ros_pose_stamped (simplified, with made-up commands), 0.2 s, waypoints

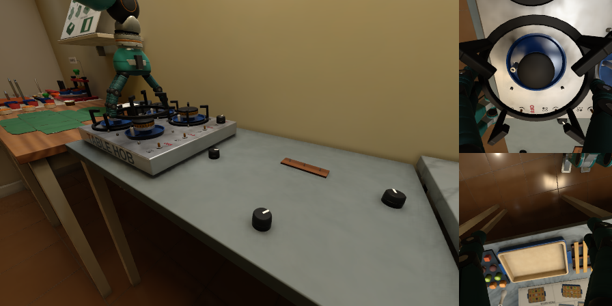R 237 -435 274, 0 0 -100, 0 100 0, 126, tips 0 -75 146, 12 74 147, -12 74 147. L 361 611 130, -2 1 -100, 99 10 -2, 126, tips 0 80 143, 12 -78 144, -12 -78 144. Base. Head 45 26. Camera 173 65 241, 63 64 -44, 71 -71 0
right_pose: {position: {x: 0.2374, y: -0.4345, z: 0.2740}, orientation: {x: -0.001, y: 1.000, z: 0.001, w: 0.002}}
right_gripper: {position: 0.1261}
right_thumb: {thumb_x: 0.0000, thumb_y: -0.0749, thumb_z: 0.1456}
right_index: {index_x: 0.0115, index_y: 0.0737, index_z: 0.1467}
right_middle: {middle_x: -0.0115, middle_y: 0.0737, middle_z: 0.1467}
left_pose: {position: {x: 0.3609, y: 0.6106, z: 0.1301}, orientation: {x: -0.671, y: -0.741, z: 0.006, w: 0.011}}
left_gripper: {position: 0.1261}
left_thumb: {thumb_x: 0.0000, thumb_y: 0.0797, thumb_z: 0.1429}
left_index: {index_x: 0.0115, index_y: -0.0783, index_z: 0.1443}
left_middle: {middle_x: -0.0115, middle_y: -0.0785, middle_z: 0.1440}
base: {forward: 0.0000, left: 0.0000, turn_left: 0.000}
head: {pan: 0.787, tilt: 0.453}

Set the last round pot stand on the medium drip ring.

right_pose: {position: {x: 0.2373, y: -0.4341, z: 0.2738}, orientation: {x: 0.000, y: 1.000, z: 0.000, w: 0.000}}
left_pose: {position: {x: 0.3609, y: 0.6106, z: 0.1181}, orientation: {x: -0.671, y: -0.741, z: 0.006, w: 0.011}}
left_thumb: {thumb_x: 0.0000, thumb_y: 0.0624, thumb_z: 0.1489}
left_index: {index_x: 0.0115, index_y: -0.0639, index_z: 0.1495}
left_middle: {middle_x: -0.0115, middle_y: -0.0642, middle_z: 0.1491}
base: {forward: 0.0004, left: 0.0000, turn_left: 0.000}
head: {pan: 0.784, tilt: 0.453}
